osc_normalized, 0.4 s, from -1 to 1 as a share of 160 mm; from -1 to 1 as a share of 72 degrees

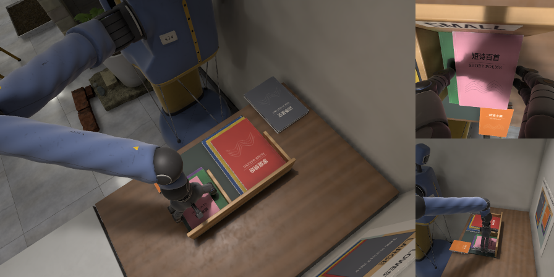R 724 -317 66, 1 7 -100, 0 -100 -7, 128, tips 0 -77 177, 15 74 179, -15 74 179. Base. Camera 959 -301 992, -41 16 -90, 55 83 -10

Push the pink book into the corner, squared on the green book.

[-0.019, 0.018, 0.159, 0.086, 0.000, 0.004, -0.69, 0.000, 0.000, 0.000, 0.000, 0.000, 0.000, 0.000, -0.002, -0.006, 0.000, 0.000, 0.000]
